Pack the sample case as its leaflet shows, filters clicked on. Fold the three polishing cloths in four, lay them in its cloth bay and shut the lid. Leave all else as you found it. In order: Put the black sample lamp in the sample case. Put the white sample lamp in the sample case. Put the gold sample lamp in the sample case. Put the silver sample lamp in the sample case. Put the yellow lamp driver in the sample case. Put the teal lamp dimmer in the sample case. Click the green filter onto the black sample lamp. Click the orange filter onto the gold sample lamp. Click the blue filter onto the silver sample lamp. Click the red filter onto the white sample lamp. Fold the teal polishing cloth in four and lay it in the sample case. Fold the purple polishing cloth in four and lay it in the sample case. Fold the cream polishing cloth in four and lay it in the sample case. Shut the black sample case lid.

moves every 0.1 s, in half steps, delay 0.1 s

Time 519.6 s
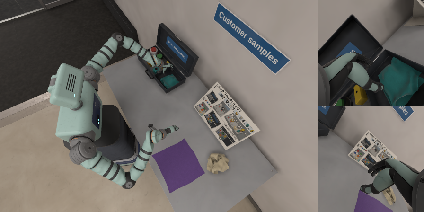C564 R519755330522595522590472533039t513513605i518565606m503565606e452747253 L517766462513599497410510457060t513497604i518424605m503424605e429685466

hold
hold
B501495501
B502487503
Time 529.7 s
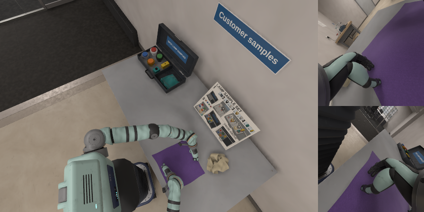C564 R508798269500600502456499590034t512515604i518560605m503562605e505752178 L558798294501600499455501590032t512483604i518440605m504438605e488716317

Li500509498m500505499
R498502502t501516496i500494498m500495499 L496500500t500505501i500495501m500499501
R498496500500500500500t499492502i500508502m500502501 L496496502500500500500t499512503i500492502
Rm500504502 Lt499515503
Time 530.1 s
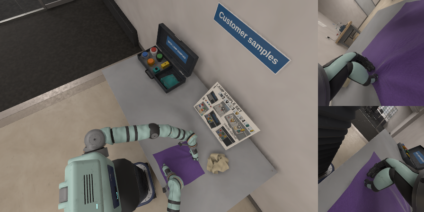C564 R508798269500600502455499590013t514530602i518552603m503557604e505752178 L558798294501600499455501590022t513476603i518443605m504440605e488716318

Lt500512502i500495501
Ri500504501m500502501 Lt500510501
Rt500495500 Lt500509501i500499500
Rt500495501
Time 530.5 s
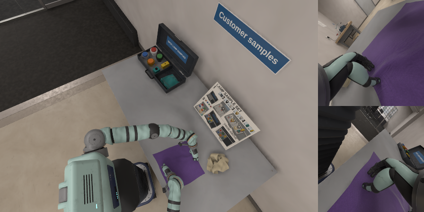C564 R508798269500600502455499590028t512520604i518560605m503561605e505752178 L558798294501600499455501590031t512483605i518438606m504439605e488716317

Li500501500
hold
Lt500505500
Rt500499500i500499500m500499500
R498498500
R496494500t501500500 Lt500504500
R494492499m500499500
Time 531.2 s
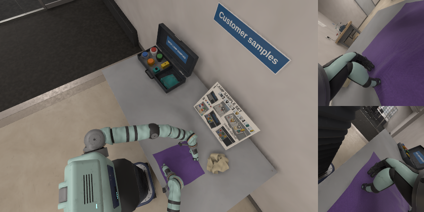C564 R508797269500600501455499590030t512518605i518560605m503560605e505751178 L558798294501600499456501590032t512484605i518439606m504439605e488716317

R494490501i500501500m500501500 Lt500503500
Rm500501500
Rt500498500i500503500m500503500
Lt501502500
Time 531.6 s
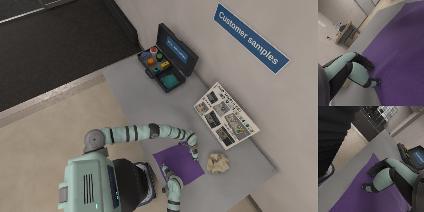C564 R508796269500600502455499590031t513518605i518561605m503561605e505751177 L558798294501600499456501590032t513484604i518439606m504439605e488716317

hold
Lt501501500i500500499
Rt500497500i500503500m500503500 Lt500501501
hold
Rm500502500 Lt500501501
Li500500501
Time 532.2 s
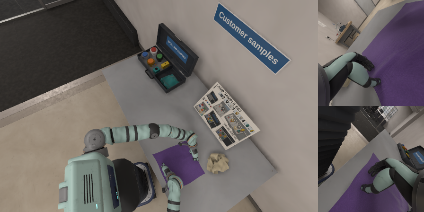C564 R507796269500600502455499590039t513514605i518565605m503565606e505751177 L558798294501600499455501590032t513483605i518439605m504439605e488716317

Rt500497500i500502500m500502500 Lt500501500
Ri500502500
Lt500501500
Lt501500500
Rt500498500i500502500m500502500 Lt501500500
R498498500t500499500 Lt500499500
R498500500t500499500
R498502500
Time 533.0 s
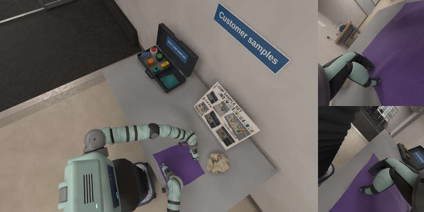C564 R507797269500600502455499590046t513510605i518569605m503569606e505751177 L558798294501600499455501590031t513483605i518439606m504439605e488716317

R498504500
R498504500
hold
hold
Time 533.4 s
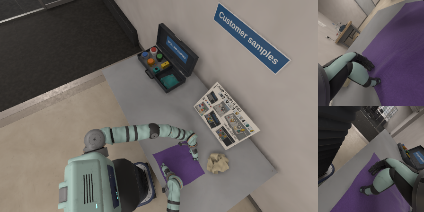C564 R507798269500600501455499590046t513510605i518569605m503569606e505752178 L558798294501600499455501590031t513483605i518440606m504439605e488716317

R500500500 Lt500499500i500501500m500501500
L496500500t500498500
R498502500 L496502500
R498504500500500502500 Lt500497500m500501500
hold
Lt500497499i500501499
hold
Lt500497499i500501499
Rt500502500i500499500m500499500 Lt500498500
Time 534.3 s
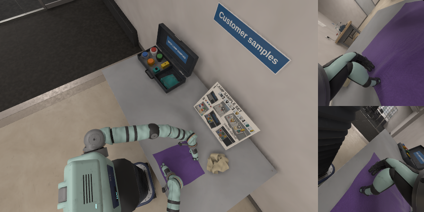C564 R507798269499600501455499590046t512510605i518569605m503568605e505752178 L558798294501600499455501590029t512482604i518441605m504440605e488717317

Rt501508499i500495499m500497499 Lt501492499i500504500m500502500
Rt501515498i500491499m500495499 Lt501486497i500508499m500505499
Rt501519497i500489499m500494499 Lt502483496i500509498
Rt501519497m500495499 L496502500t501485496i500508498m500506498
Ri500494499m500495500 Lt500493499i500504499m500505499
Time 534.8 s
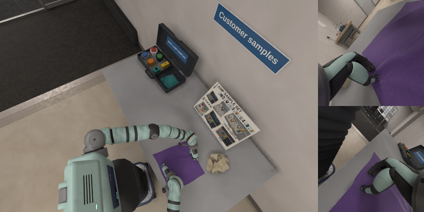C564 R508798268499600501456499590028t513520603i518559604m503563604e505752178 L558798294501600499456501590009t514468601i518450603m504443604e488717317

Rt501507499i500497499 Lt499501501i500499501m500503500
Rt500499501i500499500 L496500504t499505502
Rm500498500 L496502504i500497501
Rt500496502i500503501m500500501 Lt500506502i500497501m500501501
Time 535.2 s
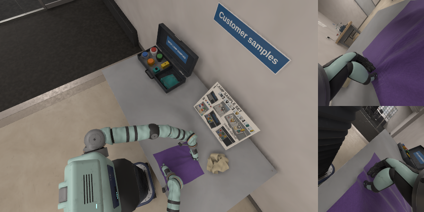C564 R507798269499600502455498589020t513526603i518556604m503560604e505752178 L558798294501600499456502590010t513469602i518449604m504444604e488717317

Rt500492502i500506501m500503501 Lt500508502i500495501m500500501
Rt500489502i500507501m500504501 L496502504t500509502i500494501m500499501
Rt500488502i500506501 L496502504t500509502i500494501m500498501
Rt500487501i500505500m501504500 Lt499509502i500495501
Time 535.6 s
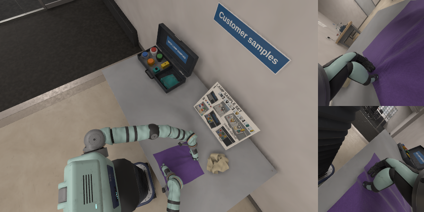C564 R507798269499600502455498589027t513523604i518562605m503562605e505752178 L558798294501600499456502590016t513473603i518445605m504444605e488717317

Rt500487501i500504501 Lt499510502i500496501
Rt500487500i500503500 L496502502t499511502i500496501
Rt500489501i500498500m500498500 Li500497501m499499501
Rt500499501m500499500 L496502502
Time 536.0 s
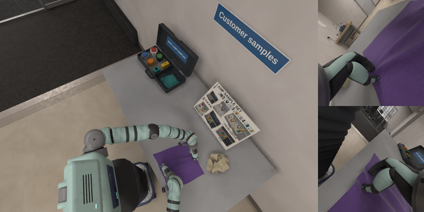C564 R507798269499600501455498589036t513516604i518565605m504564605e505752178 L558798294501600499455501590019t513475604i517443605m504443605e488717317

R500506498t500510499i500494499m500498500 Lt499511501
Rt501516497i500490498m500497499
R500504498t501517496i500491498m500496499 Li501500500m500501500
Rt501517496i500493499m500496499 Lt500507501
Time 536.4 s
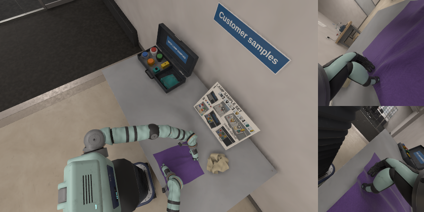C564 R508798268499600501455499590021t513524603i518556604m504561604e505752178 L558798294501600499455501590023t512479604i518443605m503444605e488717317

Rm500496500 Lt501495499i500504499m500502499
Rt500502500i500499500m500497500 Lt501488497i499508498m500504499
Rt500497502i500501501m500499501 Lt501483495i499511497m501505498
R500504500t500495503i500502501 L496500502
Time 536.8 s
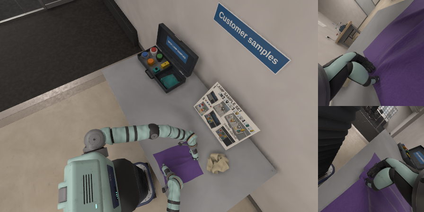C564 R507798269499600501455498589011t513532601i518553603m504558604e505752178 L558798294501600499455501590011t513471602i517450604m503446604e488717317

Rt500495502i500503501 Lt501492498i500504499
Rm499500501 L496500500t500501501i500499500m500502500
Ri500503501 Lt500504502i500498501m500500501
Rt499495502 Lt499505502
Ri500503501 L498502500t499505502i500497501
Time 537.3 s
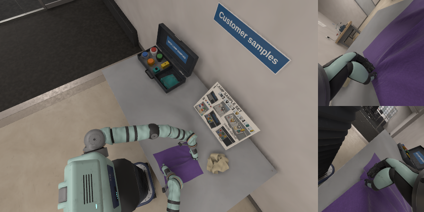C564 R507798269499600502455498589012t513531602i518553604m504558604e505752178 L558798294501600499455501590004t514467602i517452603m504448604e488717317

hold
Rm500500501 Lt499504501i500497501
hold
hold
R500504498t500493502i500503501 Lt499505501i501497501m499498501
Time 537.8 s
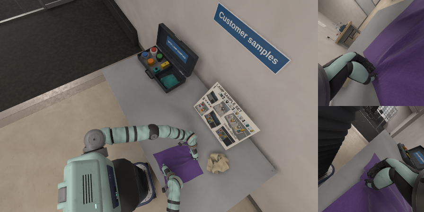C564 R507798269499600502455498589013t513530603i518554605m504557605e505752178 L558798294501600499455501590006t513469602i517451604m504449604e488718317

Rt500490502i500504501m500501501 Lt499507502i501495502m499497502
Rt500489502i500504501 L496502502t499508502i501494501m500496501
Rt500488502i500505501m500502501 Lt499508502i500493501m500495501
Rt499488502i500505501 Lt499509502i500493501m500495501
Rt499487501i500505501 Lt499510502i500494502m500495502
Rt499486501i500505501m500503501 Lt499511502i500495502
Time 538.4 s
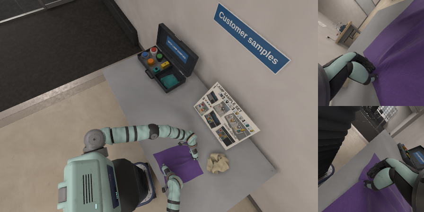C564 R507798269499600502455498589017t513527604i517556605m504557605e505752178 L558798294501600499455501589012t513471603i518446604m504446604e488717317

Rt499486501i501506501 Lt499511502i500495502
R502504498t500487501 Lt499510502
Rt500496501i500501500m500501500 Lt500505502i500498501m500499501
Rt501507499i500495499m500498499 L496504500t500504501
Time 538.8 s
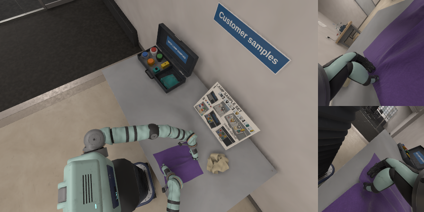C564 R507798269499600502455498589026t513520604i518558605m504558605e505752178 L558798294501600499455502589017t513475604i518446605m504445605e488717317

Rt501514498i499491498m500495499 Li500498500
Rt501517496i499489497m500494498 L496502502
Rt501515496m500496499 L496502502t500503501m499500500
Rt501513496i500495499m500497499
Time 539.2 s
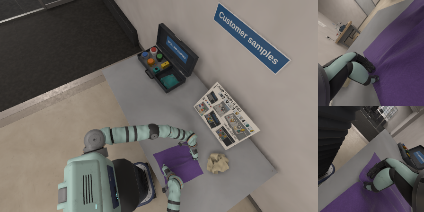C564 R508798268499600501455499590010t513528603i517549603m504553604e505752178 L558798294501600499455501590018t513476604i518445605m504446605e488717317

R496502504t501508498m500497500 Lt500501500i500501500
Lt500493498i500505499m500503499
R498502500t501505499i500497500m500498501 Lt501487496i500509497m501505498
Rt500504499i500498500 Lt501484495i500511497m501507498
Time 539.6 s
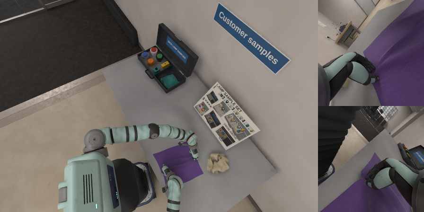C564 R507798269499600501455498589002t514535601i517547603m504550603e505752178 L558798294501600499455501590015t513474604i518447605m503446605e488717317

Rt500501501i500499501
R498504498t500499501i500501501m500500501 Lt501493498i500504499
Rt499498501 L496500500t500496499i500502499
Rt499497501 Lt500499500i500501500m500501500
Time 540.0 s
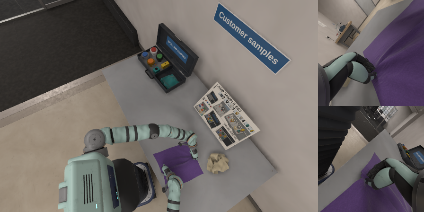C564 R507798269499600502455498589002t514534602i517546604m504550604e505752178 L558798294501600499455501590000t513465602i518453603m504451604e488717317

R498504498i500502501 L496502500t500501501i500500501m500500501
Rt499496501 Lt500503501i500499501m500499501
Rm500501501
Rt500495501i501503501 L496502500t500504501i500497501m500498501
Rt499498502i501501501m500498501 Lt499502502i500499501m500501501
Rt499499502i501499501m500497501 Lt499501502i500500501m500502501
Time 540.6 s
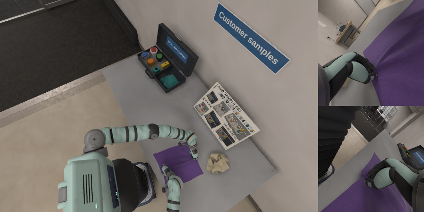C564 R507798269499600502455498590003t513532603i517546604m504550604e505752178 L558798294501600499455502590001t513467603i518453604m504452604e488717317

Li500501501m500503501
R500504498t500502501i500498501m500496500 L496502502t499499501i500502501m500504501
Rt500503501i500496501m500495500 Lt499498500i500503500m500505500
Rt500504500i500495500m500500499 Lt499496500i500505500m499500500
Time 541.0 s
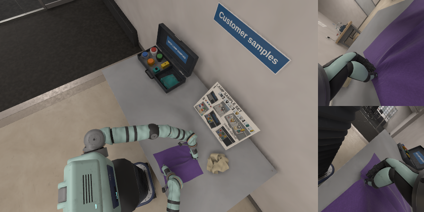C564 R507798269499600502455498589001t513533604i518546605m503547605e505752178 L558798294501600499455502590001t513467604i518454605m504453606e488717317

R500504498t500505500i500498499m500502500 L496504502i500506499m500499499
Rt500504499i499495498m500499500 Lt499500500i500506499
Rt501509497i499491497m500495500 Lt500495498i499505498m500504499
Rt501516494i498487495m500492498 L496502502t501489496i499509496m500506498
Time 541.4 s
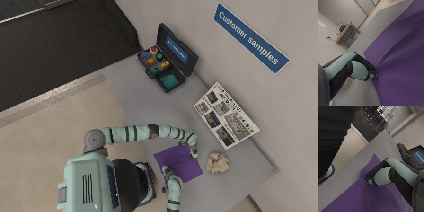C564 R507797269499600502455498590000t513534605i518545606m503546605e505752178 L558798294501600499455502589000t513466605i518455606m503452605e488717317

R500504498t502519492i498485494m500493497 Lt502483493i498513494m500507497
Rt502519492 Lt502481493m501507498
hold
L498504500
